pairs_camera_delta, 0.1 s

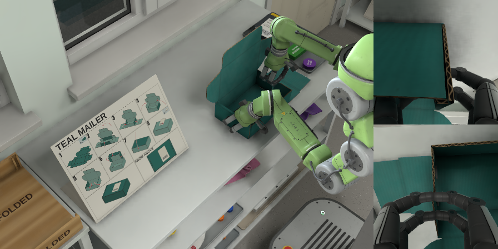R 329 -166 1855, -1 64 77, -71 54 -45, 0, tips 18 -8 129, 18 3 128, -18 6 129, -18 -5 128. L 169 -14 1767, -40 22 89, -70 55 -45, 19, tips 19 15 129, 18 -20 129, -18 -14 127, -18 16 129. Base. Camera 1370, 0 -65 -76

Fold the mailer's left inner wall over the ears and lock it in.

R: position x=+8 y=+17 z=+11 rotation rx=-1.0 ry=+0.7 rz=-0.9 thumb thumb_x=+0 thumb_y=+5 thumb_z=-1 index index_x=+0 index_y=-8 index_z=-3 middle middle_x=+0 middle_y=-9 middle_z=-4 ring ring_x=+0 ring_y=+10 ring_z=-3 | L: position x=+0 y=+1 z=+0 rotation rx=-0.5 ry=+0.0 rz=+0.6 grip=-19 thumb thumb_x=+0 thumb_y=-10 thumb_z=-6 index index_x=+0 index_y=+20 index_z=-12 middle middle_x=+0 middle_y=+17 middle_z=-12 ring ring_x=+0 ring_y=-19 ring_z=-12 | base forward=+0 left=+0 turn_left=+0.0
